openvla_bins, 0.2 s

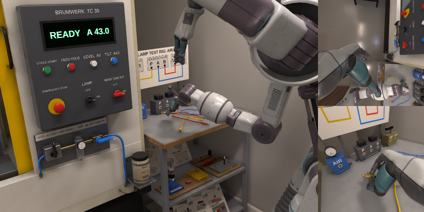R 53 48 1837, -55 73 40, 28 -29 91, 1, tips 24 39 133, 28 66 136, 9 56 79. L 103 -241 1205, 10 43 90, 36 -86 37, 119, tips 21 14 152, 30 -130 154, 6 -130 154. Base. Camera 645, -5 -95 -29

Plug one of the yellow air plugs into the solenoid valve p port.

128 122 149 130 156 136 0 128 128 128 128 128 128 128 128 128 128 128 128 128 128 128 255 128 128 128 128 128 128 128 128 128 128 128 128
